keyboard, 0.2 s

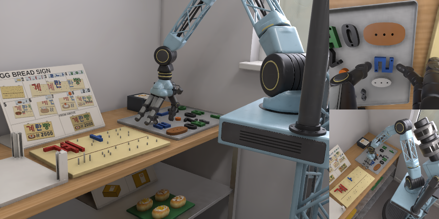R 9 442 1553, 0 100 0, -74 0 -67, 67, tips 0 -46 176, 30 119 162, 0 44 178, -30 122 159. Camera 490, 1 25 97, 100 -3 0

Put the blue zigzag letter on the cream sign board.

> d1 f12
